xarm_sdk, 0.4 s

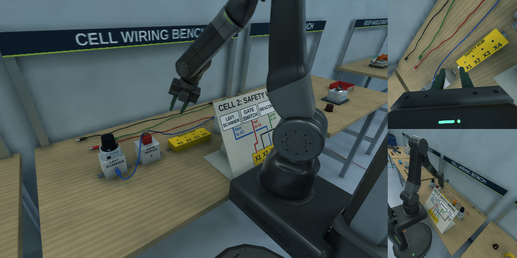R 512 102 193, 41 13 -90, -55 -75 -36, 34. Base. Camera -154 504 553, 69 -51 -51, -59 -81 2
arm.set_servo_cartesian([512.1, 101.6, 193.4, -158.0, -13.8, -41.4])
arm.set_gripper_position(262)
base.move(0.0, 0.0, 0.0)

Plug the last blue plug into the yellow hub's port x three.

arm.set_servo_cartesian([552.7, 0.9, 175.6, -168.1, -22.2, -56.8])
base.move(-0.1, 0.0, 0.0)
